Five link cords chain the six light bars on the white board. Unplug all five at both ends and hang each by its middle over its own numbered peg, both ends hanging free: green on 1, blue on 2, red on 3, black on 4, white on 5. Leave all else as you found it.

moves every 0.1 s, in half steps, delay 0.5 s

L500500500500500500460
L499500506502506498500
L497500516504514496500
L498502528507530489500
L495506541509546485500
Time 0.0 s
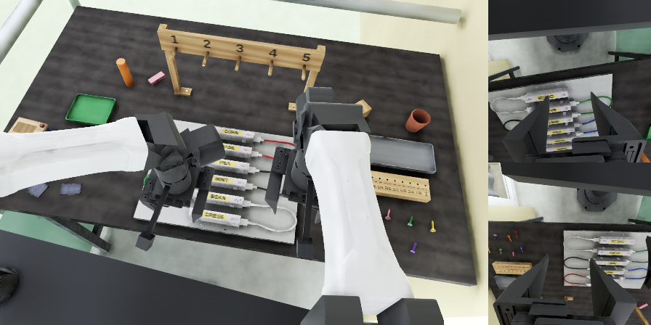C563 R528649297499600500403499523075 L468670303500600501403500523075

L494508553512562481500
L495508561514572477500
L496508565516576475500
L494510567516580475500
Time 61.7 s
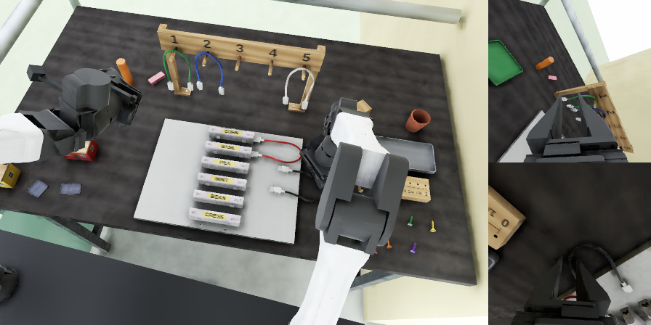C563 R558699335489599505416493446024 L428643378514545588547419534030

R489498487498496500500
R489478493503492494500
R484454499513484487500
R483430510522478478500
R478406524535472467500
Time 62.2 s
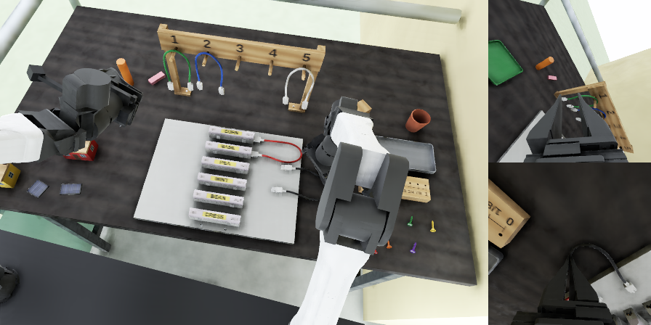C563 R559699336490599507416495446003 L428643378514545588547419534030

R473390532543466458500
R465384533548462452500
R458386530550458448500
R452392526550458446500
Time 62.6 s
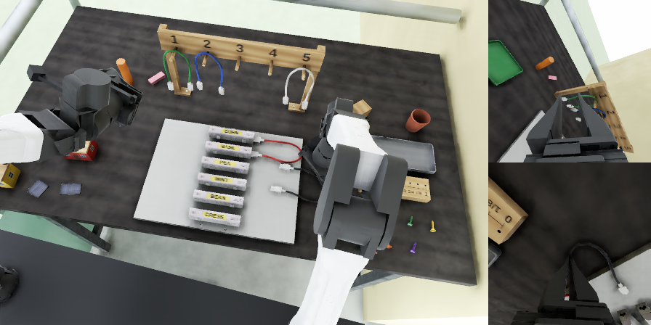C563 R557696335493599509419500442003 L428643378514545588547419534030

R448396527551458443500
R443398533551456443500
R435404542551456443500
R429420556549458444500
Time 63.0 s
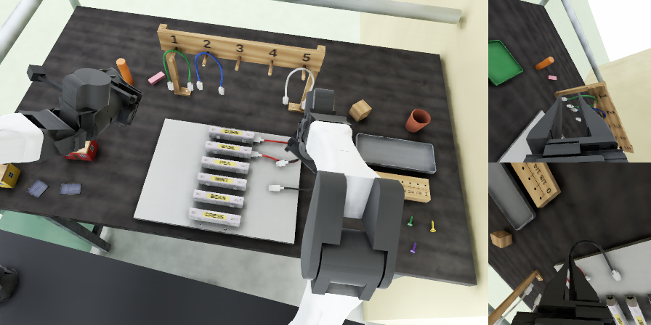C563 R551679341512593534436534431003 L428643378514545588547419534030

R422436571546460446500
R418438591546462448500
R413442610546464452500
R414460618542466456500
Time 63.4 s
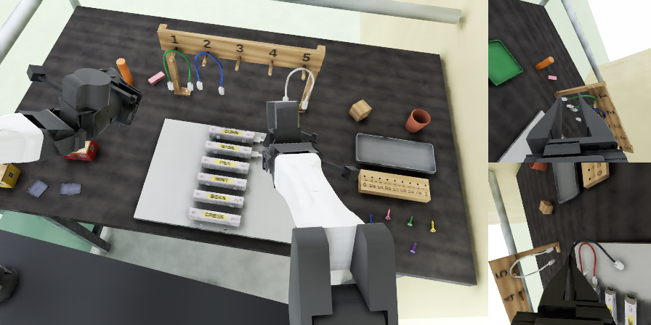C563 R542663346525572564470569434003 L428643378514545588547419534030

R422472623537470463500
R444480623532476471500
R466488615524482478500
R483500602517488485500
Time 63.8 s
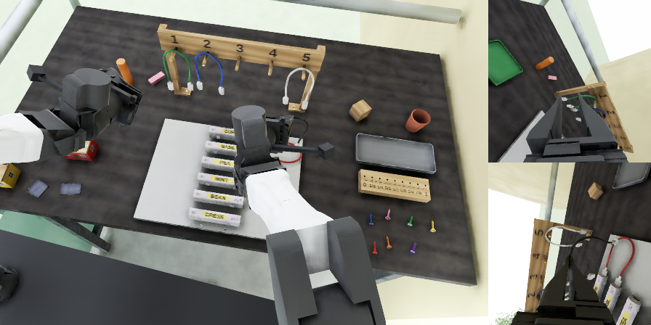C563 R528650360524542587508589455003 L428643378514545588547419534030

R500510588511494489500
R510518567
R512522549
R509518531502500498500
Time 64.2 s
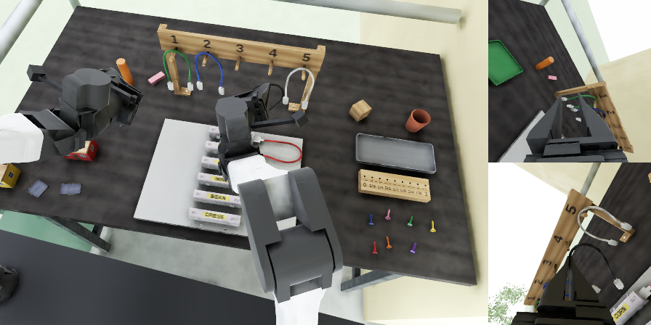C563 R517647379515520597533591476003 L428643378514545588547419534030

R506514520
R505512512
hold
hold
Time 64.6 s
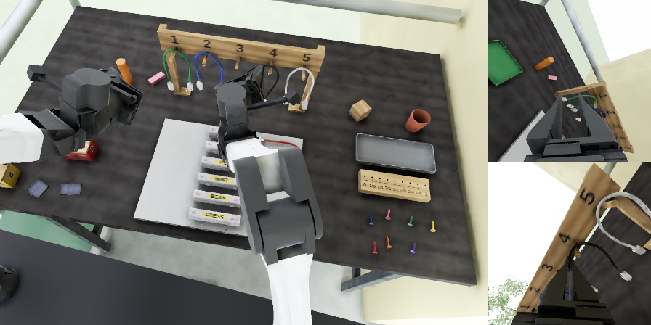C563 R515649393511514598539590482003 L428643378514545588547419534030

hold
hold
hold
hold
